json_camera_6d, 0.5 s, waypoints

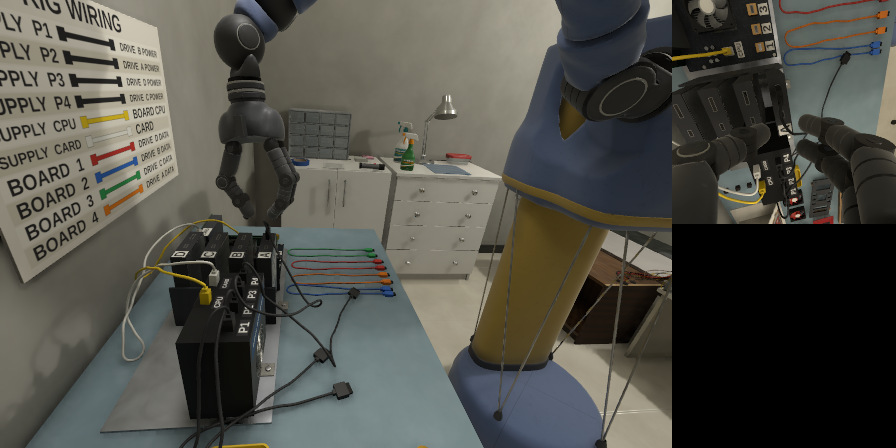R -134 -31 542, 6 96 27, 99 -3 -14, 29, tips 0 -27 176, 15 25 178, -15 25 178. Base. Camera 1231, 7 -91 -41
{"arm": {"position": [-0.134, -0.031, 0.542], "rotation": [0.129, -0.272, 0.954, 0.989, -0.027, -0.142], "gripper": 0.029, "thumb": [0.000, -0.027, 0.176], "index": [0.015, 0.025, 0.178], "middle": [-0.015, 0.025, 0.178]}, "base": [0.000, 0.000, 0.000]}

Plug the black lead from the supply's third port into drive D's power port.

{"arm": {"position": [-0.143, -0.024, 0.543], "rotation": [0.473, -0.215, 0.855, 0.881, 0.106, -0.461], "gripper": 0.030, "thumb": [0.000, -0.027, 0.176], "index": [0.015, 0.026, 0.178], "middle": [-0.015, 0.026, 0.178]}, "base": [0.000, 0.000, 0.000]}
